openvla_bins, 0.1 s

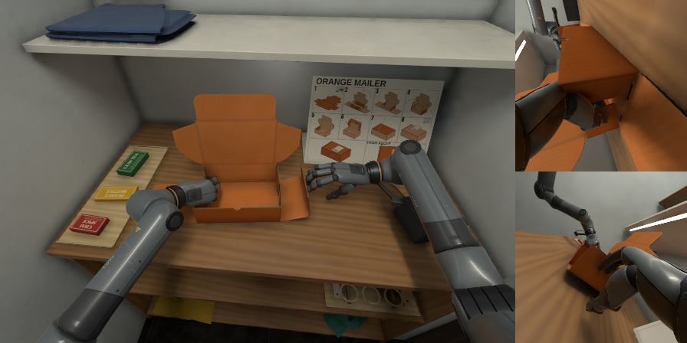R 189 58 692, -58 50 64, -81 -42 -40, 68, tips 17 6 125, 27 88 125, 6 93 125, -17 92 121. L -158 50 729, -6 -21 97, -100 7 -5, 0, tips 15 -37 124, 24 -53 125, 6 -52 124, -13 -51 121. Base. Head 0 46. Camera 597, 0 -70 -72

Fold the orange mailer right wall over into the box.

117 125 125 128 120 136 170 128 130 128 128 127 128 128 126 128 128 127 128 128 128 128 128 128 128 0 128 128 128 128 128 128 128 128 128 128 128 128 128 128 128 128 128
